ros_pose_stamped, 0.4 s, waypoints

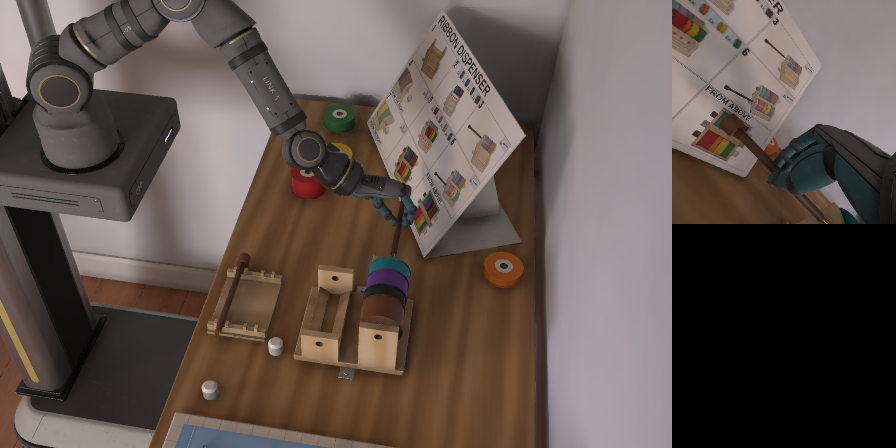R 646 -20 83, 34 0 -94, 94 0 34, 6, tips 13 31 105, 17 49 105, 3 50 105. Base. Camera 714 -991 1024, -13 70 -70, 98 18 0
pose: {position: {x: 0.6459, y: -0.0198, z: 0.0827}, orientation: {x: 0.695, y: 0.697, z: 0.121, w: 0.123}}
gripper: {position: 0.0063}
thumb: {thumb_x: 0.0126, thumb_y: 0.0306, thumb_z: 0.1048}
index: {index_x: 0.0171, index_y: 0.0492, index_z: 0.1052}
middle: {middle_x: 0.0031, middle_y: 0.0498, middle_z: 0.1053}
base: {forward: 0.0000, left: 0.0000, turn_left: 0.000}

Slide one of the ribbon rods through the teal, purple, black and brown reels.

pose: {position: {x: 0.6428, y: -0.0441, z: 0.0808}, orientation: {x: 0.692, y: 0.700, z: 0.128, w: 0.121}}
gripper: {position: 0.0000}
thumb: {thumb_x: 0.0139, thumb_y: 0.0437, thumb_z: 0.1003}
index: {index_x: 0.0168, index_y: 0.0413, index_z: 0.1024}
middle: {middle_x: 0.0033, middle_y: 0.0466, middle_z: 0.1039}
base: {forward: 0.0000, left: 0.0002, turn_left: 0.000}
